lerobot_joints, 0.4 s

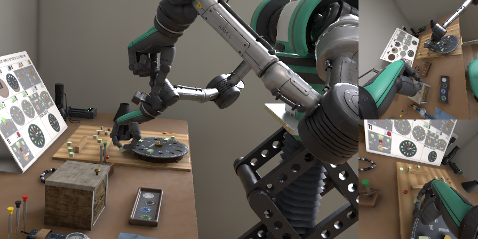R joints 31 23 -54 102 -2 -90 91, 489 -71 812, 10 14 -98, 82 -57 0, 1, tips 18 34 106, 19 56 109, 7 44 67, -10 40 60, -21 40 54. L joints 26 58 -1 124 87 -89 -15, 403 234 1061, -1 0 -100, -57 82 0, 0, tips 14 -41 123, 18 -51 126, 6 -44 68, -10 -42 60, -21 -40 54. Torso joints 291. Base. Camera 386 1011 1206, -5 -97 -26, -99 3 10
{"right_j1.pos": 31.3, "right_j2.pos": 22.5, "right_j3.pos": -53.9, "right_j4.pos": 102.2, "right_j5.pos": -2.2, "right_j6.pos": -89.6, "right_j7.pos": 90.6, "right_grip.pos": 1, "right_thumb_x.pos": 17.8, "right_thumb_y.pos": 34.1, "right_thumb_z.pos": 106.4, "right_index_x.pos": 18.8, "right_index_y.pos": 56.4, "right_index_z.pos": 108.8, "right_middle_x.pos": 6.7, "right_middle_y.pos": 43.9, "right_middle_z.pos": 66.9, "right_ring_x.pos": -9.5, "right_ring_y.pos": 40.0, "right_ring_z.pos": 59.6, "right_little_x.pos": -21.1, "right_little_y.pos": 39.8, "right_little_z.pos": 53.7, "left_j1.pos": 26.0, "left_j2.pos": 57.8, "left_j3.pos": -1.5, "left_j4.pos": 124.2, "left_j5.pos": 86.6, "left_j6.pos": -89.1, "left_j7.pos": -15.5, "left_grip.pos": 0, "left_thumb_x.pos": 13.9, "left_thumb_y.pos": -40.5, "left_thumb_z.pos": 122.6, "left_index_x.pos": 18.1, "left_index_y.pos": -51.3, "left_index_z.pos": 125.7, "left_middle_x.pos": 6.3, "left_middle_y.pos": -43.7, "left_middle_z.pos": 68.3, "left_ring_x.pos": -10.1, "left_ring_y.pos": -41.7, "left_ring_z.pos": 60.3, "left_little_x.pos": -21.1, "left_little_y.pos": -40.2, "left_little_z.pos": 54.4, "t1.pos": 291.2, "forward.pos": 0.0, "left.pos": 0.0, "turn_left.pos": 0.0}

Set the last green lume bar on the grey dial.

{"right_j1.pos": 29.9, "right_j2.pos": 49.5, "right_j3.pos": -55.6, "right_j4.pos": 124.0, "right_j5.pos": 23.7, "right_j6.pos": -62.8, "right_j7.pos": 57.2, "right_grip.pos": 0, "right_thumb_x.pos": 18.8, "right_thumb_y.pos": 43.4, "right_thumb_z.pos": 101.3, "right_index_x.pos": 20.2, "right_index_y.pos": 47.2, "right_index_z.pos": 102.6, "right_middle_x.pos": 6.8, "right_middle_y.pos": 45.0, "right_middle_z.pos": 63.2, "right_ring_x.pos": -10.5, "right_ring_y.pos": 41.8, "right_ring_z.pos": 56.0, "right_little_x.pos": -21.2, "right_little_y.pos": 41.0, "right_little_z.pos": 51.2, "left_j1.pos": 25.8, "left_j2.pos": 57.8, "left_j3.pos": -1.4, "left_j4.pos": 124.1, "left_j5.pos": 86.6, "left_j6.pos": -89.1, "left_j7.pos": -15.6, "left_grip.pos": 0, "left_thumb_x.pos": 14.6, "left_thumb_y.pos": -43.2, "left_thumb_z.pos": 121.9, "left_index_x.pos": 18.5, "left_index_y.pos": -49.1, "left_index_z.pos": 125.5, "left_middle_x.pos": 6.3, "left_middle_y.pos": -43.7, "left_middle_z.pos": 67.5, "left_ring_x.pos": -10.2, "left_ring_y.pos": -41.7, "left_ring_z.pos": 60.2, "left_little_x.pos": -21.1, "left_little_y.pos": -40.0, "left_little_z.pos": 54.0, "t1.pos": 291.4, "forward.pos": 0.0, "left.pos": 0.0, "turn_left.pos": 0.0}
